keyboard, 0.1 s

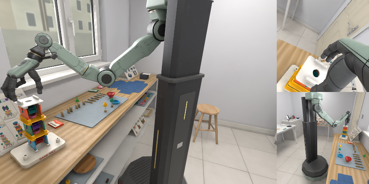R -511 271 651, -1 100 0, -55 -1 -83, 87, tips 19 3 149, 31 109 150, 8 110 150, -13 50 70. Base. Camera 595, 1 35 94, 100 -4 0

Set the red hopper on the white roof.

> d3 r6 w12 z8 ring 0 0 1
